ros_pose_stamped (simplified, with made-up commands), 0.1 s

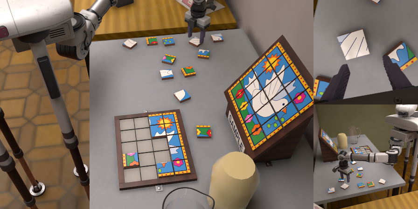R 805 -8 57, 0 -1 -100, 35 -94 1, 59. Base. Camera 89 -1083 960, 29 62 -73, 90 -43 -1
pose: {position: {x: 0.8047, y: -0.0081, z: 0.0572}, orientation: {x: 0.984, y: 0.180, z: 0.000, w: 0.004}}
gripper: {position: 0.0592}
base: {forward: 0.0000, left: 0.0000, turn_left: 0.000}

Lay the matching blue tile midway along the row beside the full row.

pose: {position: {x: 0.8226, y: 0.0147, z: 0.0548}, orientation: {x: 0.980, y: 0.197, z: -0.001, w: 0.004}}
base: {forward: -0.0001, left: -0.0001, turn_left: 0.000}
